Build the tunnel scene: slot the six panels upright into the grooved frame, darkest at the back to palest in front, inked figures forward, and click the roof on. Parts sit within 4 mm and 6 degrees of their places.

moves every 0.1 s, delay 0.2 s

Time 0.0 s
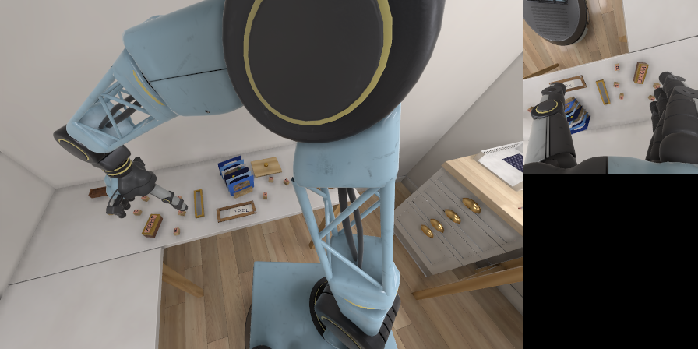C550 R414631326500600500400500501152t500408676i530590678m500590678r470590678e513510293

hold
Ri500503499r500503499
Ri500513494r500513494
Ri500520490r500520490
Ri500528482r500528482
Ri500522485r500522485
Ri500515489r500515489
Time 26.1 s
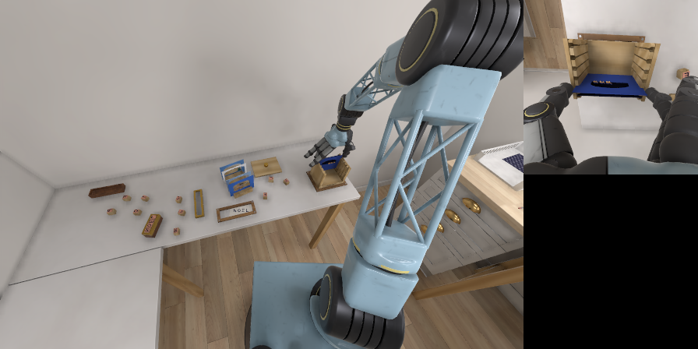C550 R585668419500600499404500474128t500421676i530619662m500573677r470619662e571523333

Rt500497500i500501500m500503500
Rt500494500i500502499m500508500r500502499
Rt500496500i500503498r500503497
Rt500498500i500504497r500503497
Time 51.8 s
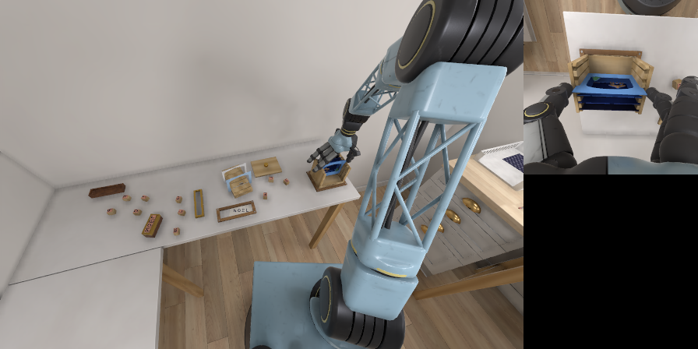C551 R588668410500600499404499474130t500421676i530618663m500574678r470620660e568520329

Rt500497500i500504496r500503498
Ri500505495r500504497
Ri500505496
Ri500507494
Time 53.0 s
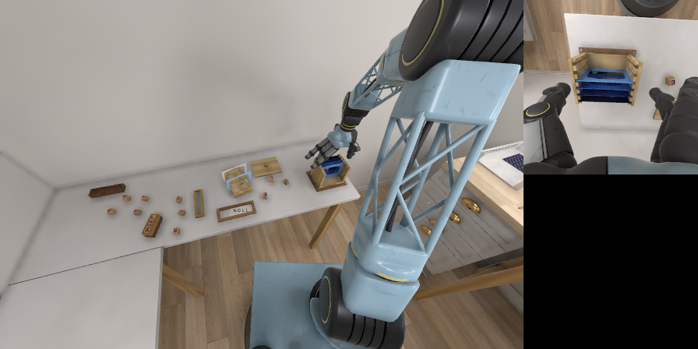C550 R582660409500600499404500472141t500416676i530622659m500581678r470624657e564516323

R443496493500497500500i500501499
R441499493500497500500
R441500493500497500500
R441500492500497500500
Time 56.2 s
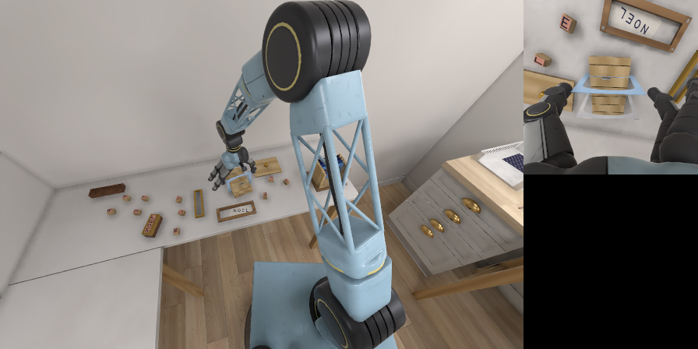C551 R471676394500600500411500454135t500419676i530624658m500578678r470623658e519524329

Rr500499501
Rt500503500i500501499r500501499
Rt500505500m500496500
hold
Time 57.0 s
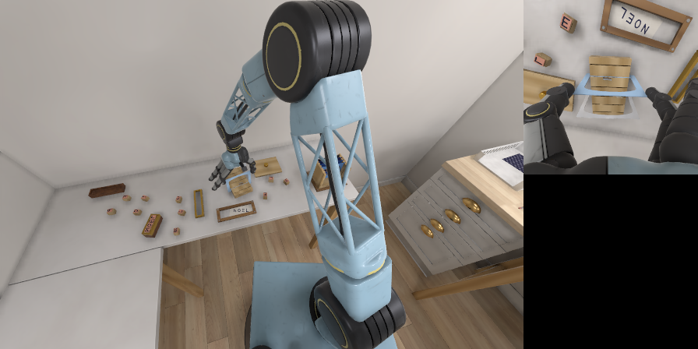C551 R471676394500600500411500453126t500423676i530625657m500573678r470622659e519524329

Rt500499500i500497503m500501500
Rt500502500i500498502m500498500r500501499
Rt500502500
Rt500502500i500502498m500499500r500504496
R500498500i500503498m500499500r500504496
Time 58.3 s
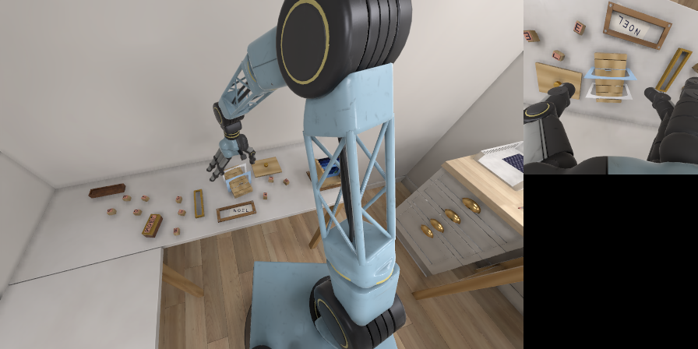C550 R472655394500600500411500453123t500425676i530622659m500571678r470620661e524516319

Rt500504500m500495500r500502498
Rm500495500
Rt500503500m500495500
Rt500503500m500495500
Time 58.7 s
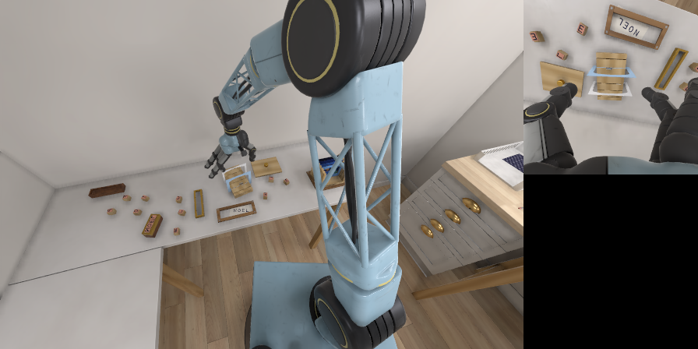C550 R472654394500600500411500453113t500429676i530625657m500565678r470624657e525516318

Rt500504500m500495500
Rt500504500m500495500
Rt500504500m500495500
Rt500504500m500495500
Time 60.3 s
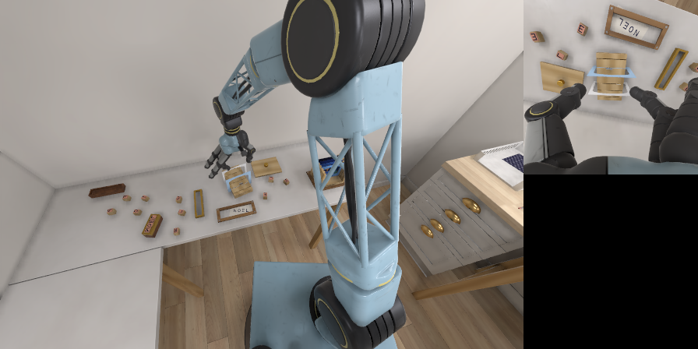C551 R472655394500600500411500453074t500445676i530625657m500543678r470625657e525516318

Rt500505500m500495500
Rt500505500m500495500
Rt500505500m500495500
Rt500505500m500495500
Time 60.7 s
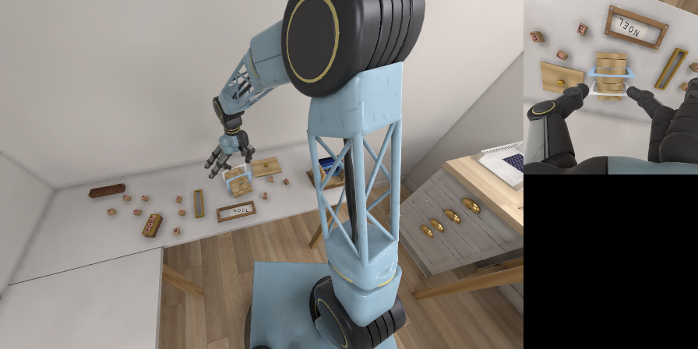C551 R472655394500600500411500453063t500451676i530625657m500538678r470625657e525516318

Rt500505500m500495500
Rt500505500m500495500
Rt500505500m500495500
Rt500505500m500495500
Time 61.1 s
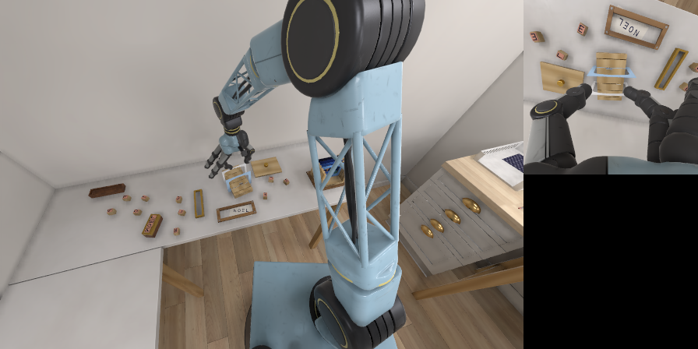C551 R472655394500600500411500453053t500456676i530625657m500532678r470625657e525516318

Rt500505500m500495500
Rt500505500m500495500
Rt500505500m500495500
Rt500506500m500495500
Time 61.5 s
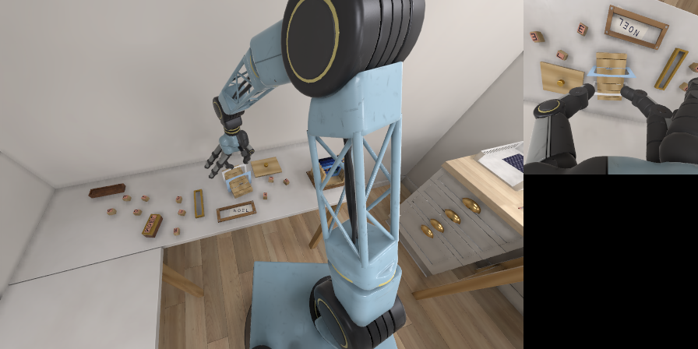C551 R472655394500600500411500453042t500461676i530625657m500526678r470625657e525516318

Rt500506500m500495500
Rt500506500m500495500
Rt500506500m500495500
Rt500506500m500495500
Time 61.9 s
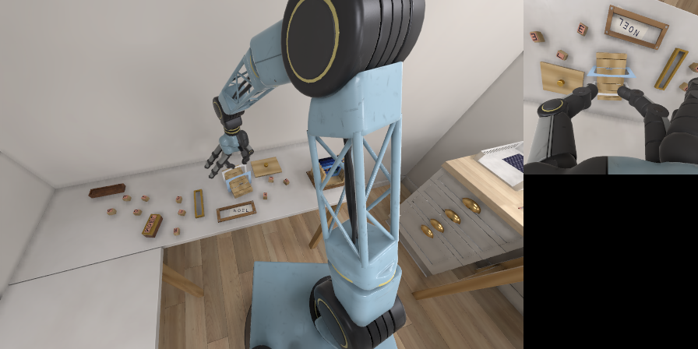C551 R472655394500600500411500453030t500467676i530625657m500520678r470625657e525516318

Rt500506500m500495500
Rt500506500m500495500
Rt500506500m500495500
Rt500506500m500495500
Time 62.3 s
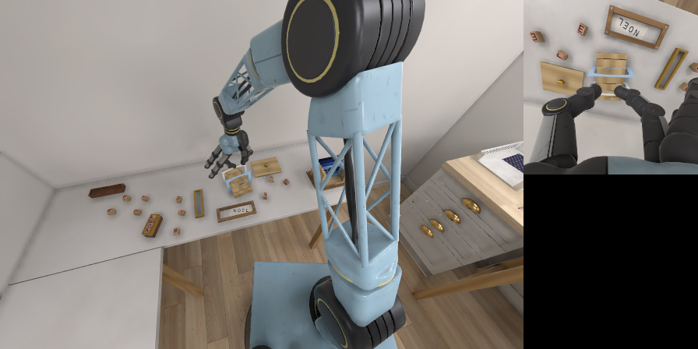C551 R472655394500600500411500453018t500473676i530625657m500515678r470625657e525516318

Rt500506500m500495500
Rt500506500m500495500
Rt500506500m500496500
Rt500506500
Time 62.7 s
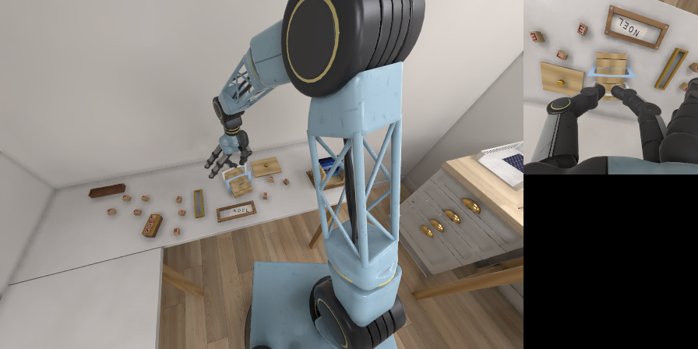C551 R472655394500600500411500453006t500480676i530625657m500509678r470625657e525516318

Rt500501500m500507500
Rt500496500m500512500
Rt500491500m500515500
R500501500t500489500m500514500
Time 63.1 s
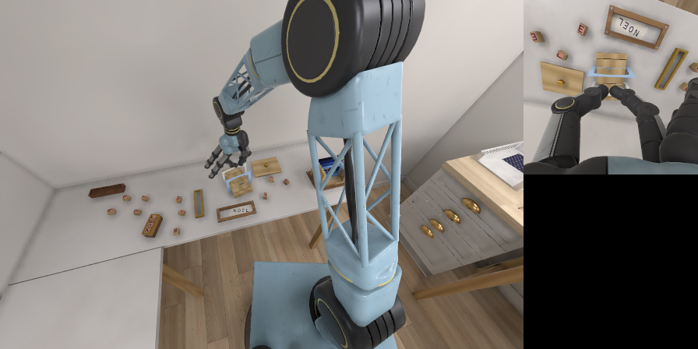C551 R472655394500600500411500453006t500483676i530625657m500512678r470625657e525516318

R500502500t500488500m500513500
R500503500t500487500m500512500
R500503500t500487500m500512500
R500503500t500487500m500512500
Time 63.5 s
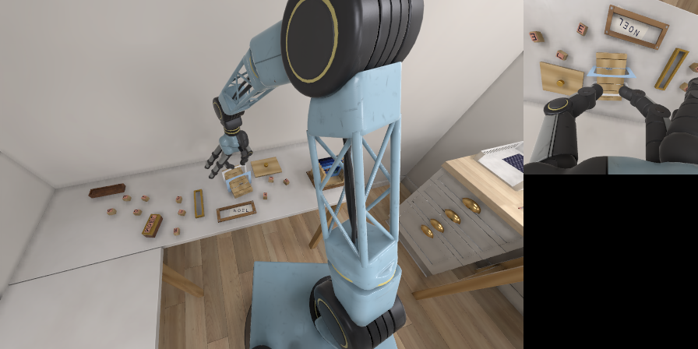C551 R472655394500600500411500454034t500471676i530625657m500528678r470625657e525516318

R500504500t500487500m500512500
R499505500t500488500m500512500
R499505500t500487500m500512500
R500505500t500487500m500512500
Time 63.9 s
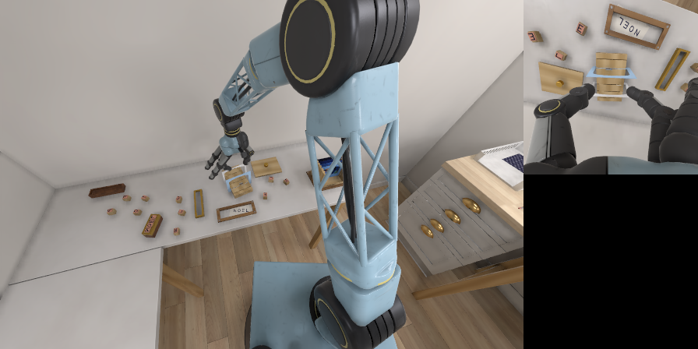C550 R472657394500600500411500454062t500456676i530625657m500542678r470625657e524517319

R500505500t500487500m500512500
R500506500t500487500m500512500
R499506499t500487500m500512500
R500506499t500487500m500512500
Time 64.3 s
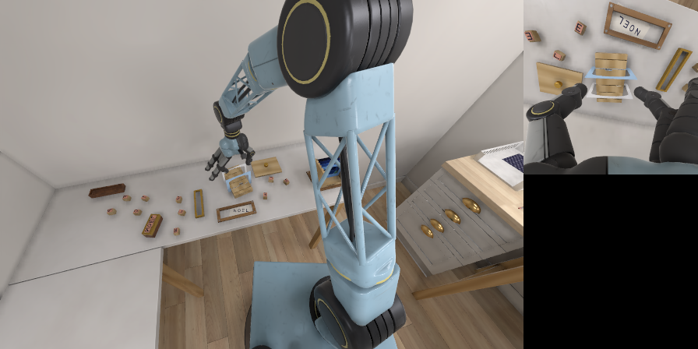C550 R471659394500600500411500454090t500442676i530625657m500556678r470625657e523517320

R500506500t500487499m500512499
R500506500t500486499m500512499
R499507500t500488500m500512500
R499506500t500489500m500511500
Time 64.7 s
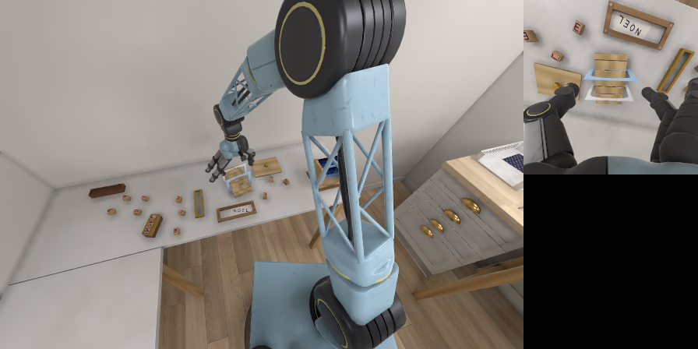C551 R471662394500600500411500453119t500428676i530625657m500570678r470625657e523518322

R500506500
R500506500
R500506500t500498500
R500505500
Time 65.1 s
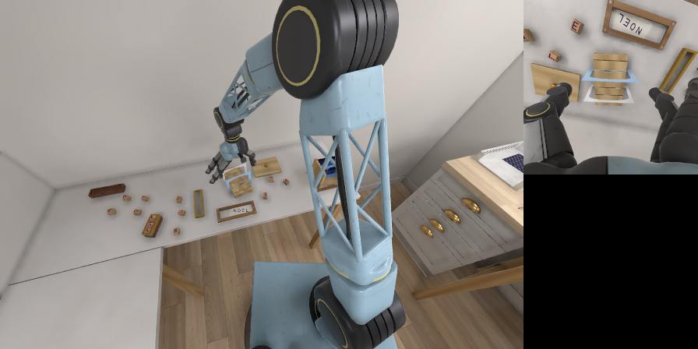C551 R471664394500600500411500453140t500418676i530625657m500581678r470625657e522519323

R500505500
R500504500
R499504500
R500503500
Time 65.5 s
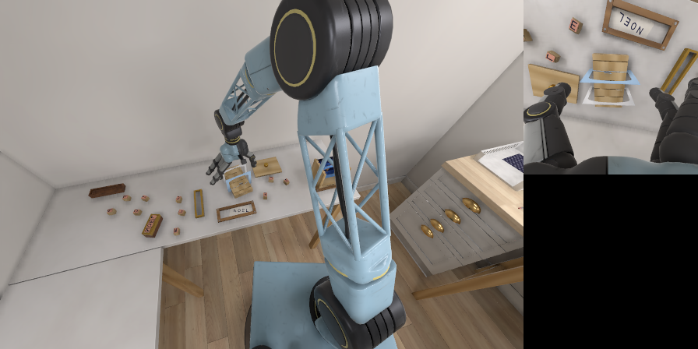C550 R471666394500600500411500453141t500417676i530625657m500581678r470625657e521520324

R500503499
hold
R500501500
R500501500
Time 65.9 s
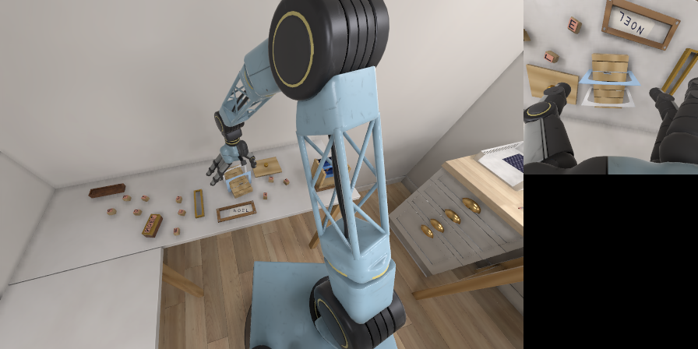C550 R471668394500600500411500453141t500417676i530625657m500581678r470625657e521521325

R500501500
hold
hold
R500509500
R499518500500501500500t500502500m500498500
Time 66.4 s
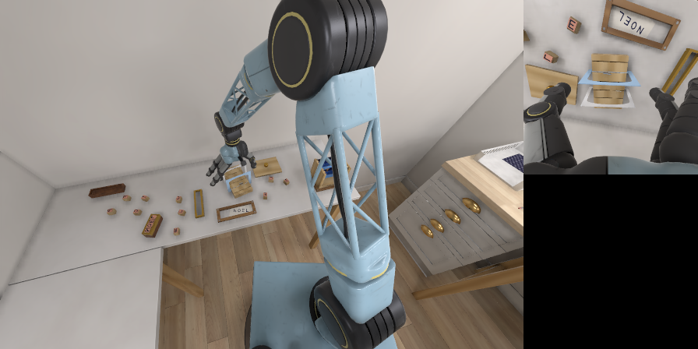C550 R471668394500600500411500453141t500417676i530625657m500581678r470625657e521521325

R499522500i500499501m500498501r500499501
R500518500i500500501m500498500r500500499
R501510500i500499501r500499501
Ri500497502m500499500r500498502
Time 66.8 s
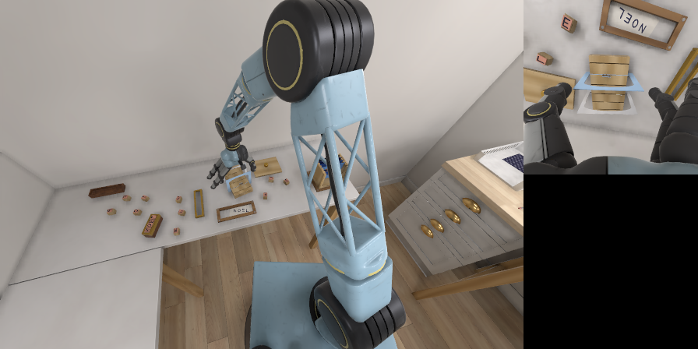C551 R470675394500600500411500454138t500418676i530625657m500580678r470624657e519524329

Ri500499500r500501500
Ri500504497
Ri500503497
Ri500505496r500501499
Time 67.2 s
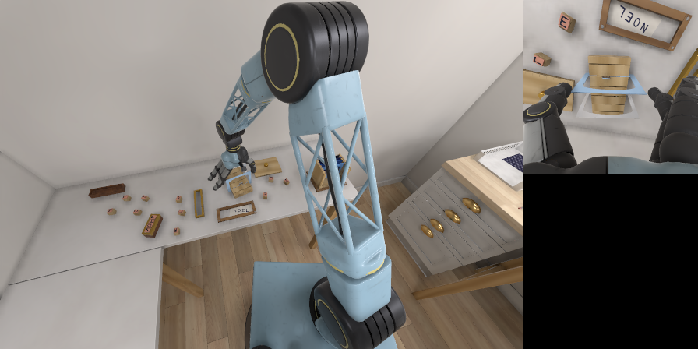C550 R470676394500600500411500454136t500419676i530620661m500579678r470624658e518524329

Rt500503500m500497500
Rt500505500m500496500
Rm500496500
Rm500496500
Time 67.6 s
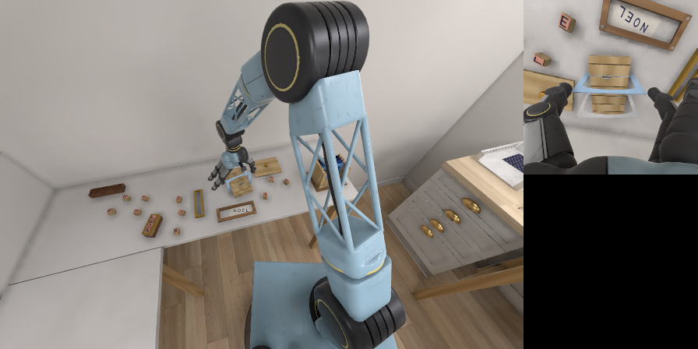C550 R470676394500600500411500454132t500421676i530625657m500576678r470623659e518524329

Rt500502500m500496500
Rt500498500i500499501m500499500r500501499
Ri500498502
Rr500499500
Rt500501500m500498500
Rt500502500
hold
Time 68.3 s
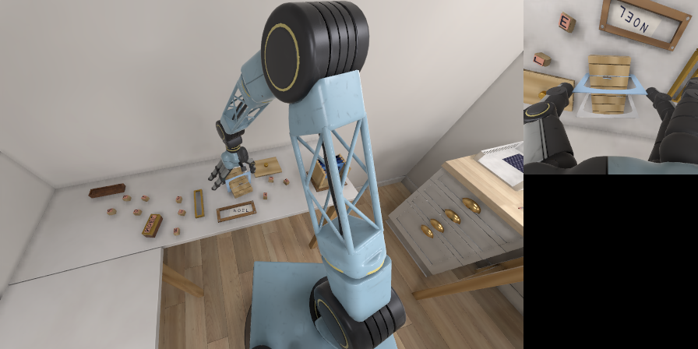C551 R470676394500600500411500454129t500421676i530623659m500574678r470620661e518524329

R500495499m500498500
R500486499
R500474500
R500463500
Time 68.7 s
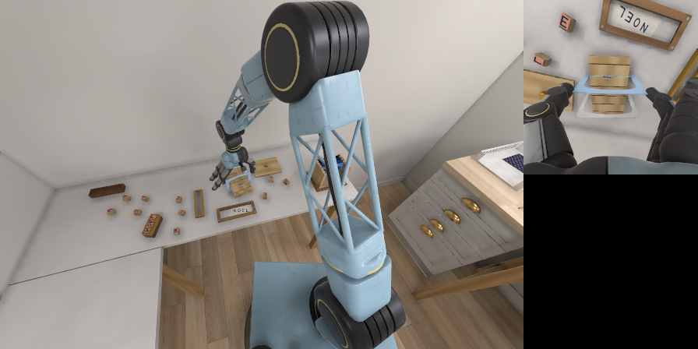C551 R470675394500600500411500454127t500422676i530623659m500573678r470617664e519523328

R501457500
R503457499
R506462500
R511467502
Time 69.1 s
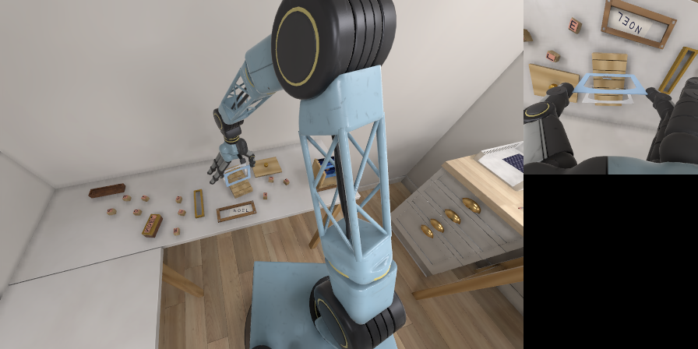C550 R471660394500600500411500454127t500422676i530623659m500573678r470617664e524517320

R517471502
R523474502500501500500e512490484
R529477502499502500500e513490484
R533481503499502501500
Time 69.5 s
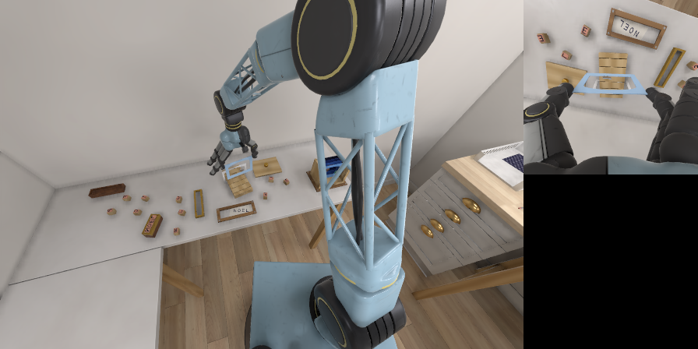C551 R476647395500600500411500454127t500422676i530623659m500573678r470617664e530512313

R540486504499503501500
R546490504
R550494504500503500500
R553497505500503500500
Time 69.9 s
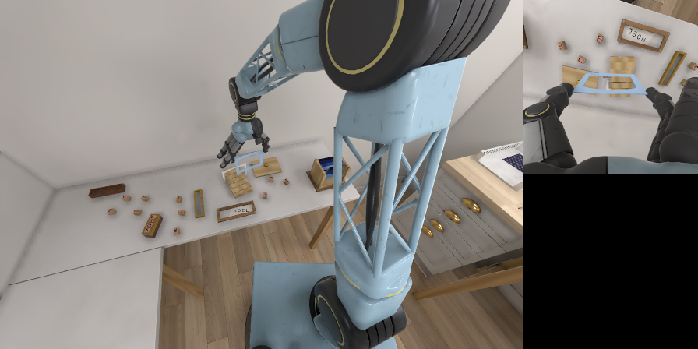C551 R490640396498600499410498457127t500422676i530623659m500573678r470617664e537509308

R556499505499503501500
R557499505499503501500
R556499505499503501500
R556500505499503500500
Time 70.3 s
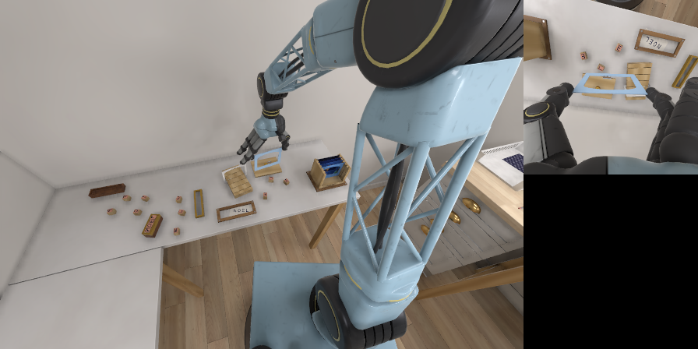C550 R512638398497600499408497461127t500422676i530623659m500573678r470617664e544507305

R556501505499504500500
R556500505500504501500
R556500505500503501500
R556500505500503500500
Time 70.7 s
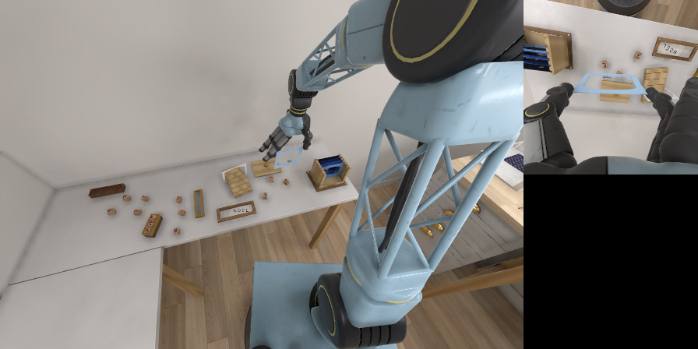C551 R535639401496600498406495465127t500422676i530623659m500573678r470617664e551507305

R556500506499503500500
R556500505499503500500
R556500504500503500500e512504508
R557501505500503500500e512504509
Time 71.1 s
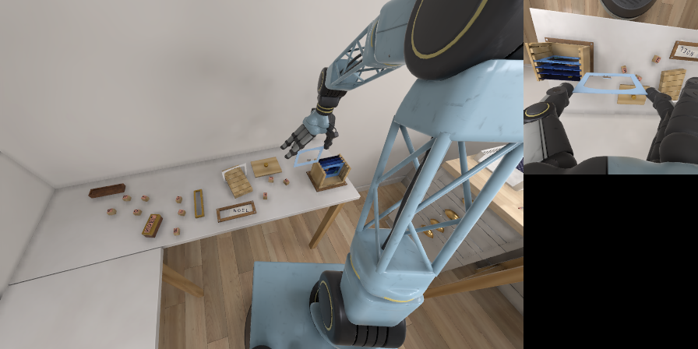C551 R558638403494600498405494469127t500422676i530623659m500573678r470617664e557508308

R553503505500502500500e514506512
R549507504500502500500e515507513
R540510503500502500500
R526513501
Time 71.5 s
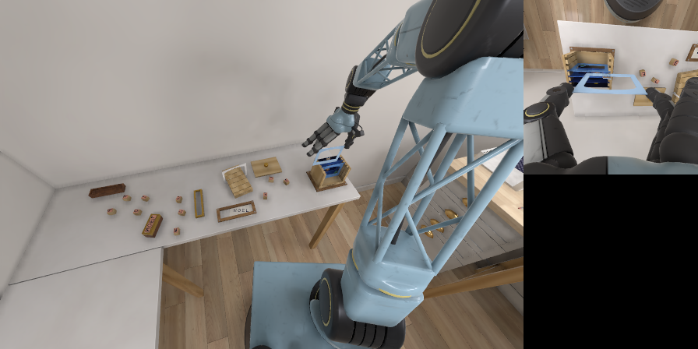C551 R580639405493600497404493473127t500422676i530623659m500573678r470617664e562510312

R513511502
R505506501
hold
hold
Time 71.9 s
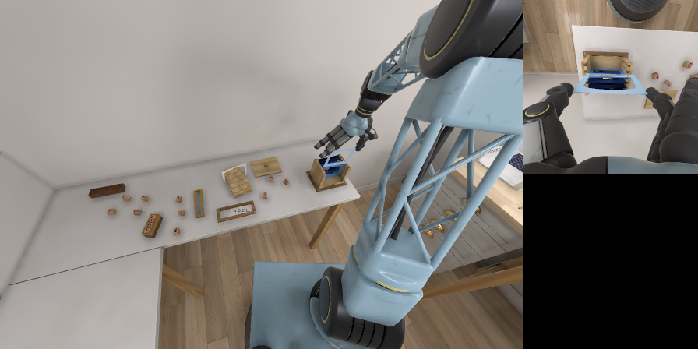C551 R590644406493600497404492474127t500422676i530623659m500573678r470617664e565512316

hold
R500501500
R501504500501500500500
R501506499501501500500
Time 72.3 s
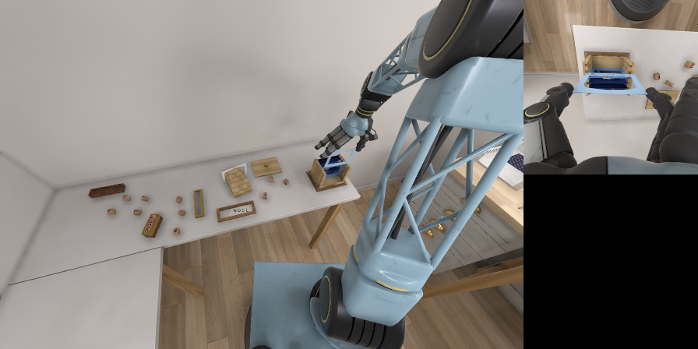C551 R590644406493600497404493474127t500422676i530623659m500573678r470617664e565512316

R501506499
R500505500
R500505500
R502505500
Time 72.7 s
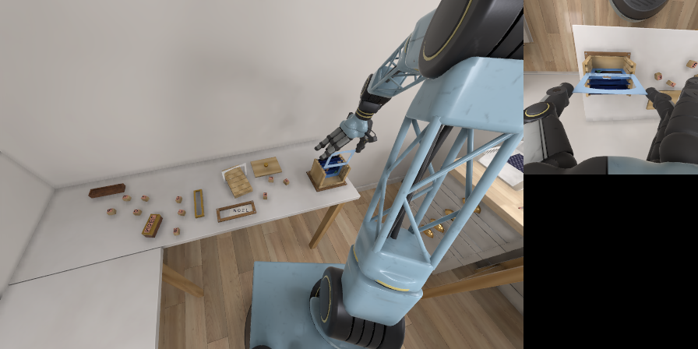C550 R590646406493600498404493475127t500422676i530623659m500573678r470617664e566512316

R502504500501500500500
R500504500501500498500
R497504499501500497500
R496504499501500496500
